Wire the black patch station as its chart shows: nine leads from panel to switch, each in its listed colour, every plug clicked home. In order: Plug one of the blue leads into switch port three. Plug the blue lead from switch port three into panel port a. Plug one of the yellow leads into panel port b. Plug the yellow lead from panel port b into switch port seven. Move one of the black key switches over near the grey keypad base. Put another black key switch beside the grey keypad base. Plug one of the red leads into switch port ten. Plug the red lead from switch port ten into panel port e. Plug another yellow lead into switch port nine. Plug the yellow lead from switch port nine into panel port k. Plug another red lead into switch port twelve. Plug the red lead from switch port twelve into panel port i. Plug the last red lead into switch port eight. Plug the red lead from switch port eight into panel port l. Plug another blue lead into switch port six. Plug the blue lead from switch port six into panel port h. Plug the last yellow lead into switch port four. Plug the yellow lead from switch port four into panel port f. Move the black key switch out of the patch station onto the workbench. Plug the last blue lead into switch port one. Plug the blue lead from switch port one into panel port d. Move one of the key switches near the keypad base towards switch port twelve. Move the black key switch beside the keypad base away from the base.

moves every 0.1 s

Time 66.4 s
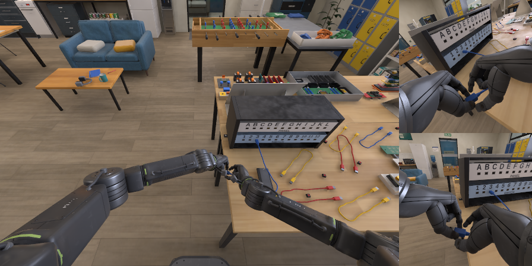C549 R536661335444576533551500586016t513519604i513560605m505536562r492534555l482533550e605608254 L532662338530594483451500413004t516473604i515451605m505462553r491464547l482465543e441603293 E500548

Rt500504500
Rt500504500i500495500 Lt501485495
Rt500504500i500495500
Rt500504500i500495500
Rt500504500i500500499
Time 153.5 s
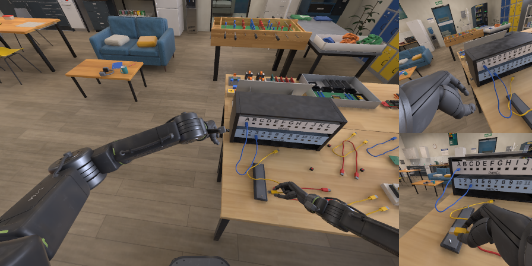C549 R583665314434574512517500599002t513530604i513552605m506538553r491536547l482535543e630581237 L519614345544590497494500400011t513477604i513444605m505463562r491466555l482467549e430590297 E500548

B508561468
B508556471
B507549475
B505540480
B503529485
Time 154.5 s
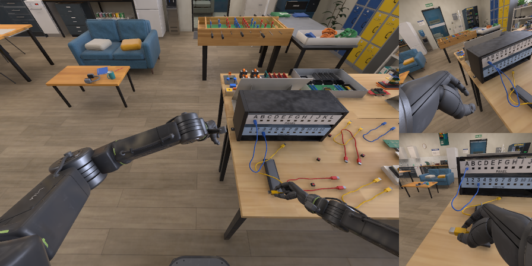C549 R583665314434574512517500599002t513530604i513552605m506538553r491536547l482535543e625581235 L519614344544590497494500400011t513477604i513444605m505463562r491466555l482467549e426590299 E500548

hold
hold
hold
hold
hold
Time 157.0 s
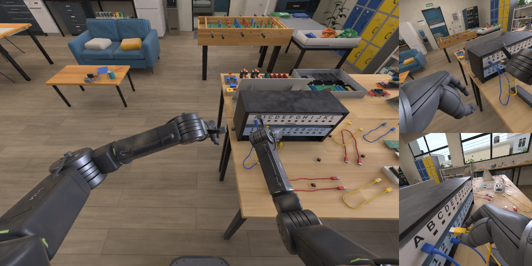C549 R585638380503564576600500496002t513530604i513552605m506538553r491536547l482535543e569620270 L520614344544590497494500400011t513477604i513444605m505463562r491466555l482467549e428590298 E500548

R491509524
R496509518
R498505510
hold
R500500499
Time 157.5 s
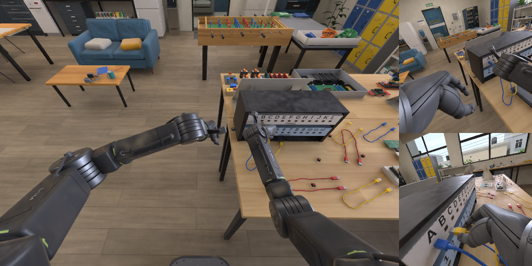C549 R583641386504564576600500495002t513530604i513552605m506538553r491536547l482535543e564615278 L520614344544590497494500400011t513477604i513444605m505463562r491466555l482467549e428590298 E500548

hold
hold
R500499499
hold
hold
R501499499
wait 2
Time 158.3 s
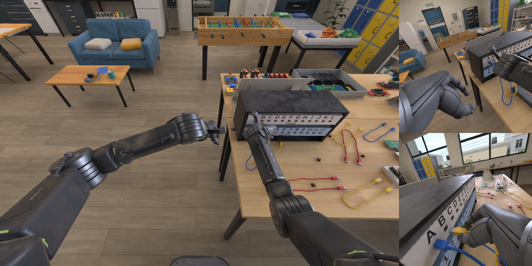C549 R583641386504564576600500495002t513530604i513552605m506538553r491536547l482535543e565615278 L520614344544590497494500400011t513477604i513444605m505463562r491466555l482467549e428590298 E500548

hold
hold
R500497502497503500500
R500496505495506501500
R500496508495505501500
R499498507
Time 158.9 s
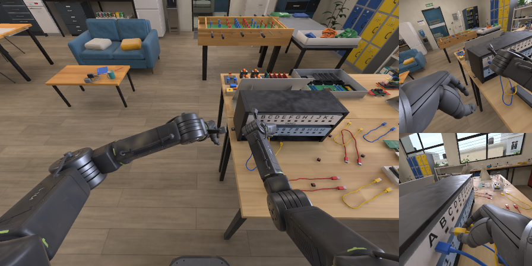C549 R583641388507568573600500490002t513530604i513552605m506538553r491536547l482535543e563612283 L520614344544590497494500400011t513477604i513444605m505463562r491466555l482467549e428590298 E500548

R500499505
R500499503
R500499502
R500499502
R499498503
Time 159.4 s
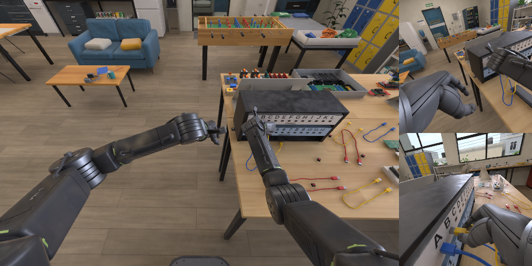C549 R584641390507568573599500490002t513530604i513552605m506538553r491536547l482535543e562610285 L520614344544590497494500400011t513477604i513444605m505463562r491466555l482467549e428590298 E500548

R499499503
R499499502
hold
hold
hold
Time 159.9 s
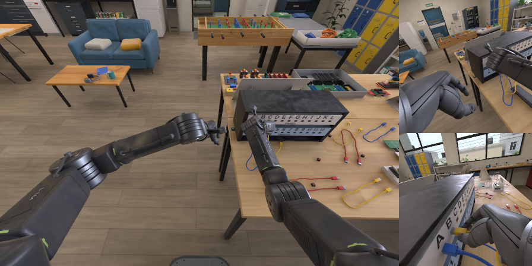C549 R583641391507568573599500490002t512531604i513552605m506538553r491536547l482535543e562610286 L520614344544590497494500400011t513477604i513444605m505463562r491466555l482467549e428590299 E500548

R499499501t503517493i503482493
Rt503521491i504479491
R499499502i504478491
R498499502t503521491
R498499503
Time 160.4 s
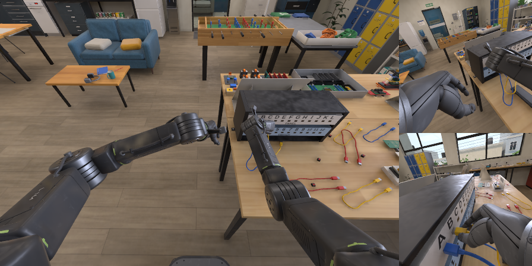C549 R583641392507569572599500490001t512532604i513552605m506538553r491536547l482535543e562609287 L520614344544590497494500400011t513477604i513444605m505463562r491466555l482467549e428590298 E500548

R498499503
R498499504500500500500
hold
hold
hold
hold
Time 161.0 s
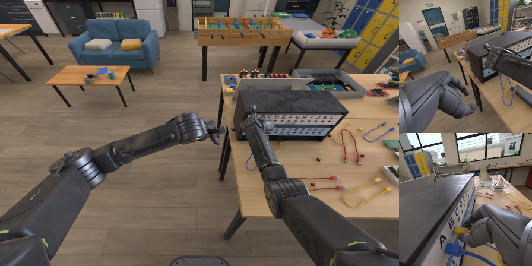C549 R583641393508569572599500489000t511532604i513553605m506538553r491536547l482535543e561608289 L520613345544590497494500400011t513477604i513444605m505463562r491466555l482467549e428590299 E500548

Rt503515495i503483494
Rt503511497i502487496
R499499501t502508498i501490497
Rt502506498i500491497
Rt502505499i500492498m500500501r500500501l500500501
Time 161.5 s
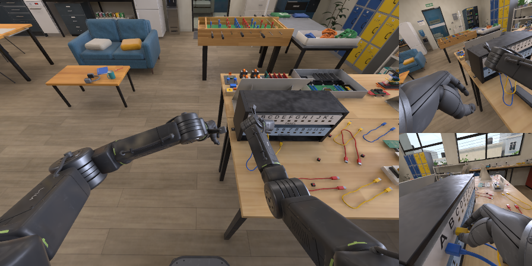C549 R583641393507569572599500489002t511531604i513553606m506538553r491536547l482535543e561608288 L520614345544590497494500400011t513477604i513444605m505463562r491466555l482467549e428590299 E500548

R499500500t502504499i501493498m500499502r500500502l500500502
R499500499t502503499i501494499m500499503r500499502l500499502
Rt502503499i501495499m500499503r500499503l501499502
Rt502502499m500500503l501499502
Rm500500503r500500502l500500502
Rt501502500i500496499r500500502l500500502
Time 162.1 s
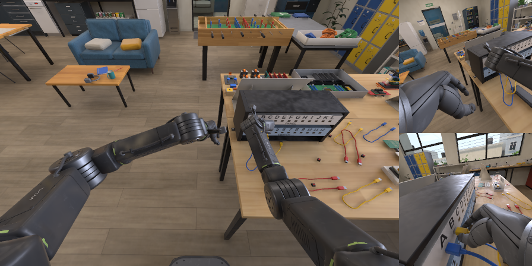C549 R583641393507569572599500490002t512530604i513554606m506536558r492535551l482534546e561608288 L520614344544590497494500400011t513477604i513444605m505463562r491466555l482467549e428590298 E500548

R500499498m499500502
hold
hold
R500500497501499500500m500500501r500499501l500500501
R500500495502497499500t501502499
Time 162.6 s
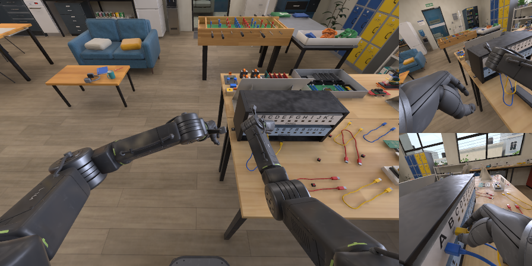C549 R583641392507568573600500490002t512530605i513554606m505536560r492534553l482533548e562609287 L520614344544590497494500400011t513477604i513444605m505463562r491466555l482467549e428590298 E500548

R501500493503496499500e510507491
R502500491503494500500e514509488
R503501489504493500500e518510485
R503501488504492500500m500500501e519510483
R502501488504492500500
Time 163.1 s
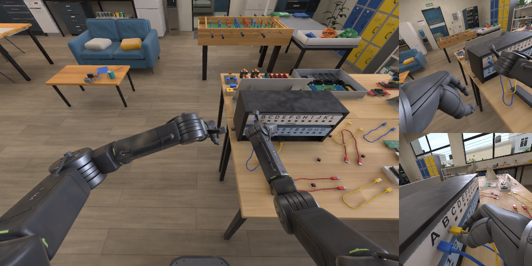C549 R584641389500564577600500500002t513529605i513552605m505536560r492534554l482534548e568613280 L520614344544590497494500400011t513477604i513444605m505463562r491466555l482467549e428590298 E500548

R502501489504492500500
R501500493
Rt500501500
hold
hold
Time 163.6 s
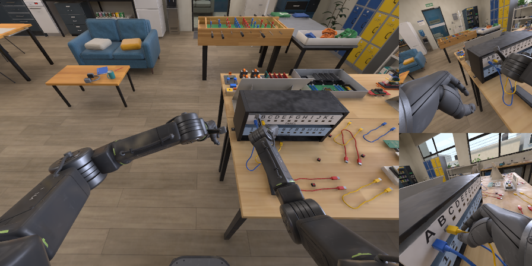C549 R584642387496562578600500506000t513532604i513550605m505536561r492534554l482534548e571616276 L520614344544590497494500400011t513477604i513444605m505463562r491466555l482467549e428590298 E500548

hold
hold
R500499498503495500500t500502500i500498500
R501500498505491501500t501507498i501494498m500500499r500501499l501500499
R501500501505490501500t501511496i502490496m500500497r500500498l501500498
R501499504504492501500t501509497i502491497
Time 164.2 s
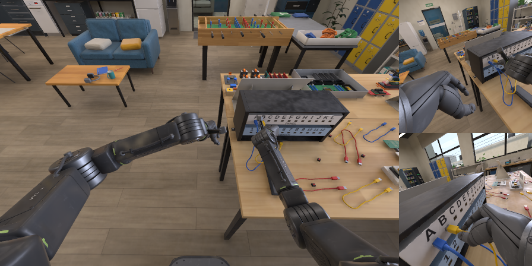C549 R584642387489559580599500513000t513534604i513549605m505536560r492534553l482534547e574617273 L520614344544590497494500400011t513477604i513444605m505463562r491466555l482467549e428590298 E500548

R500499506t501504499i501495499m500500497r500500498l500500498
R498499508t501506498i501494498m500500497r500500498l500500498
R497499510t501507498i501493498r500500498
R496500511t502509497i501492497m500500497r500500498l500501498
R496499511t502510497i501491497r500501498
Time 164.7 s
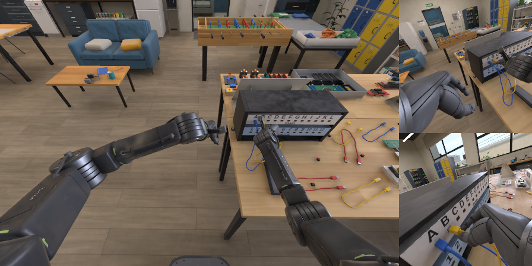C549 R584642390486557581599500517000t511533604i513548605m505537555r492534550l482534545e574616276 L520613345544590497494500400011t513477604i513444605m505463562r491466555l482467549e428590299 E500548

R496499512t503511496m500501498
R496499513r500501499l500501499
R496499515m500501499r500501499
hold
R496499515
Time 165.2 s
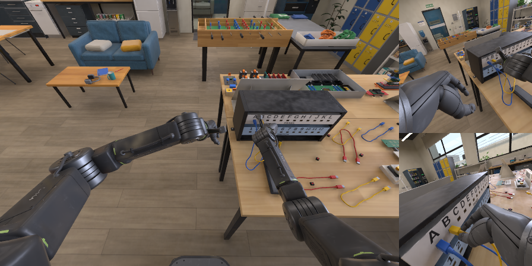C548 R584642392486558580599501516000t511531604i514546604m505538553r492535548l482535543e573615280 L520613346544590498494500400011t513477604i513444605m505463562r491466555l482467549e428590301 E500548

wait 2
R497499509
R498498504
R499498500
R499498497r499501499
R498498497t502507498i501496499m500500502r500500501l500499501
